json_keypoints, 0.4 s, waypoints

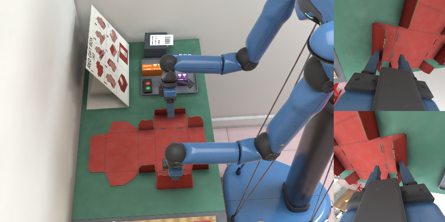R 507 -128 75, 0 31 -95, 0 -95 -31, 55. L 508 169 76, 0 -31 -95, 0 -95 31, 55. Base. Camera 549 1071 1529, -1 -64 -77, -100 5 -3
{"right": {"points": [506.3, -165.5, 189.4, 506.9, -92.7, 87.0, 506.7, -163.8, 63.7]}, "left": {"points": [507.7, 206.3, 190.1, 507.8, 133.7, 87.5, 508.1, 205.2, 64.4]}, "base": [0.0, 0.0, 0.000]}

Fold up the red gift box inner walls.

{"right": {"points": [507.5, -239.5, 161.5, 507.8, -143.0, 80.9, 507.4, -205.9, 40.4]}, "left": {"points": [509.5, 279.8, 163.2, 509.3, 184.1, 81.6, 509.5, 247.8, 41.6]}, "base": [0.0, -0.1, 0.000]}
